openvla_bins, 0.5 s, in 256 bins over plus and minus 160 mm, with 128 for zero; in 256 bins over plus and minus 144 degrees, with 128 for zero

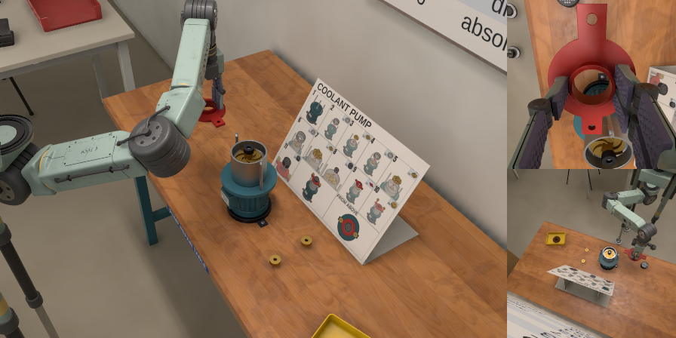R -120 -171 1359, 0 73 68, 87 -34 37, 46. Base. Camera 1809, 0 -73 -68

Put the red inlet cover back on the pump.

188 160 64 128 128 128 78 128 128 128
